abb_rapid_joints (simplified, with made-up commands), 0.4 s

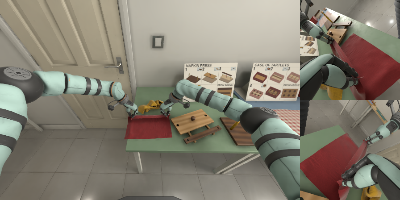R joints 76 42 -65 74 122 -80 -28, 553 -99 92, 1 -16 -99, -3 99 -16, 0, tips 11 32 106, 21 39 105, 6 43 107. L joints 106 45 -118 80 -45 45 103, 544 113 91, 0 16 -99, -4 99 16, 0, tips 13 -34 105, 21 -44 106, 5 -44 106. Torso joints 239. Base. Head 0 34. Camera 153 1 571, 74 0 -67, 0 -100 0
T_ROB_R: MoveAbsJ [76.0,42.1,-64.8,74.3,122.3,-80.4,-27.7], v10, fine, tool0;
T_ROB_R: g_MoveTo 0.0;
T_ROB_R: Set_thumb [10.9,31.6,105.6];
T_ROB_R: Set_index [20.5,39.5,104.7];
T_ROB_R: Set_middle [5.8,43.1,107.1];
T_ROB_L: MoveAbsJ [105.9,45.1,-118.1,79.6,-45.4,45.4,102.7], v10, fine, tool0;
T_ROB_L: g_MoveTo 0.0;
T_ROB_L: Set_thumb [12.8,-33.6,104.9];
T_ROB_L: Set_index [21.1,-44.5,106.1];
T_ROB_L: Set_middle [5.3,-43.7,105.9];
Set_torso [238.9];
Set_base [0.0,0.0,0.0];
Set_head [0.1,34.3];

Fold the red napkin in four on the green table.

T_ROB_R: MoveAbsJ [77.2,44.3,-73.6,89.6,112.3,-81.4,-10.5], v200, fine, tool0;
T_ROB_R: Set_thumb [13.3,44.1,101.8];
T_ROB_R: Set_index [18.5,34.6,103.1];
T_ROB_R: Set_middle [4.7,35.3,103.5];
T_ROB_L: MoveAbsJ [115.5,38.2,-131.8,93.8,-51.5,33.4,124.6], v200, fine, tool0;
T_ROB_L: g_MoveTo 0.1;
T_ROB_L: Set_thumb [13.4,-42.7,101.4];
T_ROB_L: Set_index [18.9,-37.6,103.6];
T_ROB_L: Set_middle [5.3,-38.6,103.6];
Set_base [0.0,0.1,0.0];
Set_head [0.1,34.1];
